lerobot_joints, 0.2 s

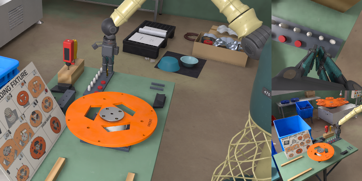R joints 152 46 -16 100 -44 -43 34, 617 -660 61, 1 0 -100, -63 -78 -1, 6. Torso joints 579. Base. Camera 1308 813 911, -44 -74 -51, -88 46 9
{"j1.pos": 151.9, "j2.pos": 46.2, "j3.pos": -15.6, "j4.pos": 99.9, "j5.pos": -44.3, "j6.pos": -43.4, "j7.pos": 33.8, "grip.pos": 5, "t1.pos": 578.6, "forward.pos": 0.0, "left.pos": 0.0, "turn_left.pos": 0.0}

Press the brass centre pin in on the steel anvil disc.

{"j1.pos": 154.3, "j2.pos": 44.5, "j3.pos": -15.3, "j4.pos": 100.6, "j5.pos": -43.2, "j6.pos": -45.8, "j7.pos": 34.3, "grip.pos": 0, "t1.pos": 577.8, "forward.pos": 0.0, "left.pos": 0.0, "turn_left.pos": 0.0}
